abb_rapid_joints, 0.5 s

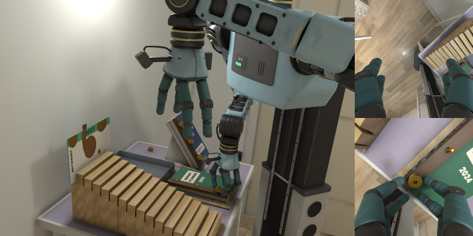R joints -45 22 -42 126 -18 -79 135, 93 -97 59, 1 0 -100, 5 -100 1, 33, tips 18 -24 131, 19 25 131, -19 17 129, -19 -17 129. L joints 98 58 -80 115 -79 103 -32, 415 219 443, 0 0 -100, 0 -100 0, 112, tips 19 66 131, 19 -66 131, -19 -66 131, -19 66 131. Torso joints 852. Base. Camera 681 778 663, -39 -86 -33, -92 40 6
T_ROB_R: MoveAbsJ [-45.4,21.6,-42.5,126.0,-17.6,-79.4,134.6], vmax, fine, tool0;
T_ROB_R: g_MoveTo 33.1;
T_ROB_R: Set_thumb [18.3,-24.1,130.8];
T_ROB_R: Set_index [18.6,25.3,131.4];
T_ROB_R: Set_middle [-18.6,17.0,129.0];
T_ROB_R: Set_ring [-18.6,-17.0,128.9];
T_ROB_L: MoveAbsJ [97.9,58.1,-79.9,114.9,-78.9,103.4,-31.6], vmax, fine, tool0;
T_ROB_L: g_MoveTo 111.7;
T_ROB_L: Set_thumb [18.6,66.1,131.0];
T_ROB_L: Set_index [18.6,-66.1,131.0];
T_ROB_L: Set_middle [-18.6,-66.1,131.0];
T_ROB_L: Set_ring [-18.6,66.1,131.0];
Set_torso [852.0];
Set_base [0.0,0.0,0.0];

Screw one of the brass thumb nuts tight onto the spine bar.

T_ROB_R: MoveAbsJ [-25.5,38.5,-58.2,127.5,-4.5,-82.2,81.2], vmax, fine, tool0;
T_ROB_R: g_MoveTo 33.3;
T_ROB_R: Set_thumb [18.3,-24.9,131.6];
T_ROB_R: Set_index [18.6,24.3,131.4];
T_ROB_R: Set_middle [-18.6,24.0,131.0];
T_ROB_R: Set_ring [-18.6,-23.3,130.8];
Set_base [0.1,0.2,0.0];
